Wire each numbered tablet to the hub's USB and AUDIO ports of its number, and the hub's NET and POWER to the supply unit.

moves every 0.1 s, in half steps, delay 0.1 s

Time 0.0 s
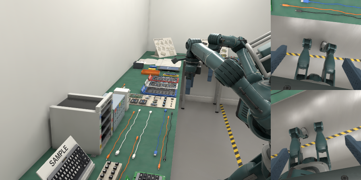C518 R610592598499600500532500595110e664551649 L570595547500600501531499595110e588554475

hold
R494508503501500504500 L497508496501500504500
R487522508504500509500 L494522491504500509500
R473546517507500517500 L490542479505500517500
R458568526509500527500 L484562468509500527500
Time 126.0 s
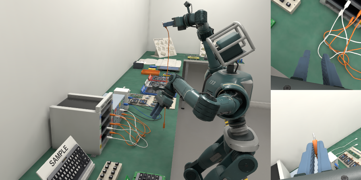C518 R543524618425524562564500577008e609535651 L527633545451587490478500598021e573590479

R506548556495512495500e517494540 L505514505500476500500
R501546565495514493500e518496542 L505514505500474500500
R499546571493516493500e508504545 L505514505500476500500
R501546573493516493500e505508548 L507514503500476500500
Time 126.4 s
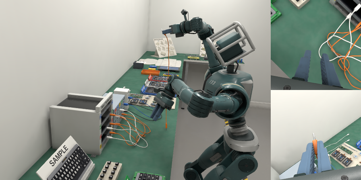C518 R544535631432528568571500571008e612534660 L528636546454587481461500592021e568588483

R503546575493518493500e516504542 L507514503500476500500
R508550580491520494500e516504544 L507514505500476500500
R513556583486522492500e507512552 L507514505500476500500
R514562587484524491500e511512549 L505514505500474500500
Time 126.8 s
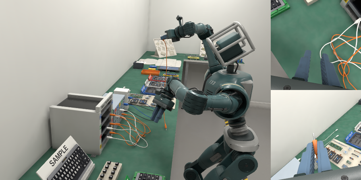C518 R545545648443535574580501560008e614535670 L530639547458587473445500583021e563588488

R516562589484526491500e518510544 L505514505500474500500
R520562588484528491500e513516549 L507514505500476500500e484488525
R521566586482528491500e504524554 L507514505500476500500e488478526
R523572585482528493500 L507514505500476500500e490474526
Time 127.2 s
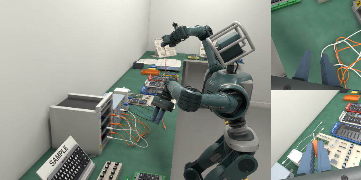C518 R548559667461548579590501544008e617538681 L531642548464587465430500571021e559587493

R525572581483528495500 L507514505500476500500e490476526
R526574577481528495500 L507514505500476500500e488488526
R526578577479528496500 L507514507500476500500e488496523
R526578577479528496500 L507514507500476500500e490492522
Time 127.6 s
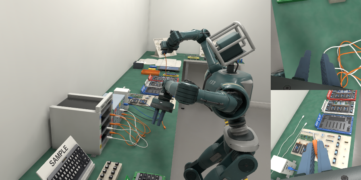C518 R553575685480561577597501524008e618545694 L533645549471586459418500557021e557582499

R526578575479528498500 L507514505500476500500e492484526
R525578573481526497500 L507514505500476500500e492490522
R525578573481522497500 L507514507500474500500e489500520
R527578570482518499500e525566559 L507514507500474500500
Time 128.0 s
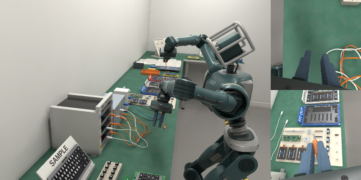C518 R559593702498572569600501503008e621556707 L534648550480586454408500540021e555580504

R527580570484516501500 L507514505500476500500
R527580570484514503500 L507514505500478500500
R525578569486514502500 L507514505500480500500
R523572561486512501500e533570535 L507510505500484500500
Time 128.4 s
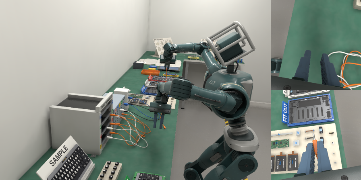C518 R564611718506581558599501490008e628571719 L536651552489586451403500522021e552581508

R520562553488510500500e529564527 L505508505500486500500
R513544540492508501500 L503504504500490500500
R509526525496504501500 L500502500502494500500
R504512509498502500500 L500502500
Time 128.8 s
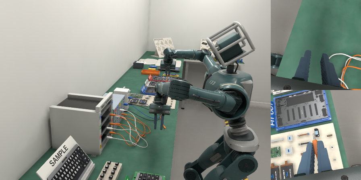C518 R568624730509586550598500481008e634584725 L537653553494586450401500512021e551583510

hold
R500500500
hold
L500500502500500500494
L505504515
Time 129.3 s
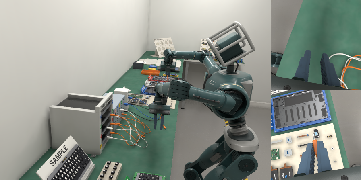C518 R569626731510587549598500481008e635585725 L537654553495587451401500510021e551583509

L510506533500496500500
L517510560498492500500
L523514583500490500500
L528518597500490500500
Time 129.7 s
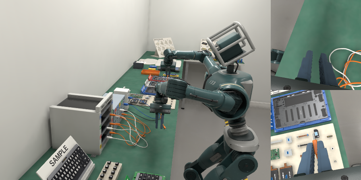C518 R569626731510586549598500481008e635585725 L539655560496587450400500507015e548584517

L530518600500490500500
L531518602500488500500e490516603
L531520602502488500500e498518602
L528520601502490500500e506520599
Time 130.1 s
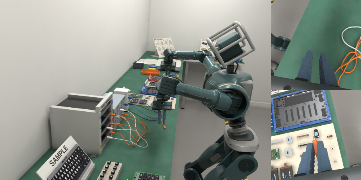C518 R569626731510586549598500481008e635585725 L545659582500586449400500499015e544587539

L528522597500490500500
L526528591500490500500
L524534579502490500500
L517530558502492500500
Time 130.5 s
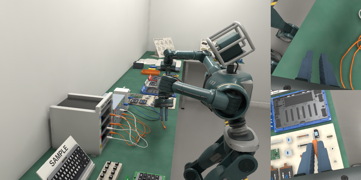C518 R569626731510587549598500481008e635585725 L551664604505586449400500491015e546593561

L508520535
L505510515500498500500
L501504504
hold
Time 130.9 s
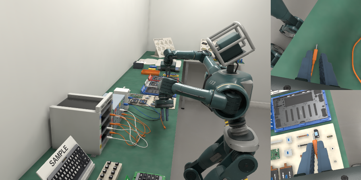C518 R569626731510587549598500481008e635585725 L554669613507586450401500487015e549598569

hold
L499514496
L499530492500500502500
L499540492500498502500
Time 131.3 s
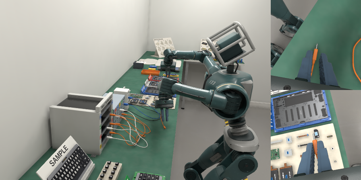C518 R569626731510587549598500481008e635585725 L553670613507586450401500486015e548598569

L497542494
L497536496
L500522498
L502510500
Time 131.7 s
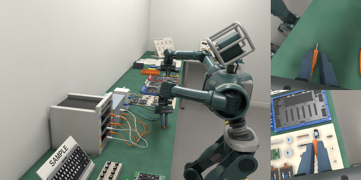C518 R569626731510587549598500481008e635585725 L553678611507586450401500485015e548603569

L500504500
hold
hold
L500504500502500500485
hold
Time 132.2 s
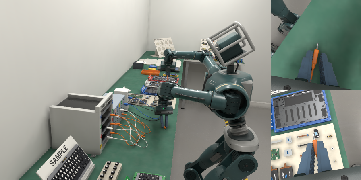C518 R569626731510587549598500481008e635585725 L553679611507586450401500486015e548604569

hold
hold
R497500494500498500500 L500498500500502500500
R491502483500494500500 L500488500500504500500
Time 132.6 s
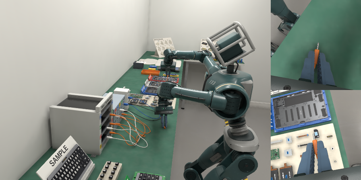C518 R569626731510587549598500481008e635585725 L553679611507587451401500486008e548604569

R481506465500488500500 L498470498500510500500
R469510443500484500500 L491452496500518500500
R460514424500478500500 L482440491500524500500
R453518411498472500500 L473436487498530500500
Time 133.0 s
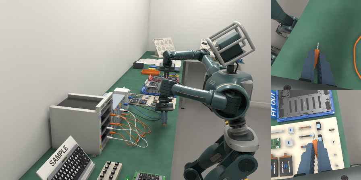C518 R564628721505586550600500491008e631582724 L552672611502587451400500496008e548599568

R450518405498470500500 L467438486498534500500
R450518403498472500500 L462442482500536500500e504440479
R448518404498472500500 L458444481500536500500e508434476
R450518403498470500500 L458446481500534500500e505448473
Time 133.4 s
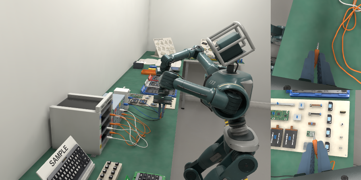C518 R553632700494587550599500512008e618576719 L544658607488587452402499522008e548588564

R450518403500470500500 L458450479500534498500e502462465
R450518401500470502500 L455452478500536500500
R450518403498470502500 L454456472500536500500
R448516404498470500500e435490443 L453460466498536500500
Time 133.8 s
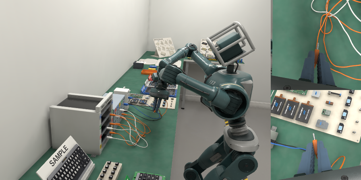C518 R542635679483586548594500535008e602571709 L534647602476587456412499548008e549579556

R448516402498470500500e436492438 L452464462498536500500
R450518401500470500500e440498438 L454468459500536500500
R452522403504472501500e436502426 L455466465502534500500
R452524403511476502500 L456462469504534497500
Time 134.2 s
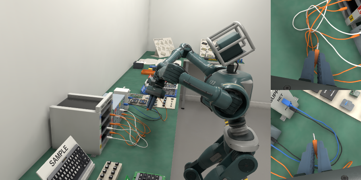C518 R531638657472589535582503557008e589570697 L524641592463585462429501571008e549574543

R450528403517478503500 L458456471507534495500
R450532405523480504500 L461454475510532490500
R449538410528482507500 L463450476512532488500
R448544412530484509500 L464446478516532485500
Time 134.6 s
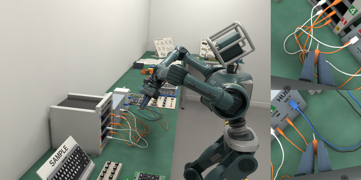C518 R521639634465592520565508576008e580573687 L512636582450581469452504588008e550572529

R443552421535486512500 L466444480518530478500e515514416
R435558432537488514500 L466444482520530474500
R430542425529480515500 L452462472512520477500
R419518443507472507500 L442490474503532493500
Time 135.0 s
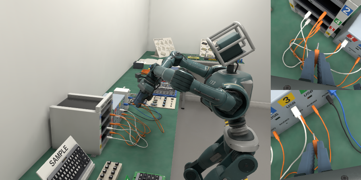C518 R508647615459588525552500586008e569579666 L503626575451586488476500597008e554574513

R419528468500470502500 L438498485500538500500
R428546483498472502500 L435506487498538502500
R444560492500474502500 L437508487500534502500
R463568498500476502500 L443508490500530500500
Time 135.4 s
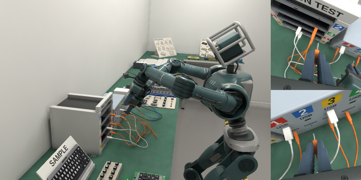C518 R493656607453587516532500595008e565589655 L489626571450587501503500600008e554579506

R478560504500480502500 L456506494500524500500
R487544506500486502500 L471504497500516502500
R495524505 L486502499500508502500
R498508502500498500500
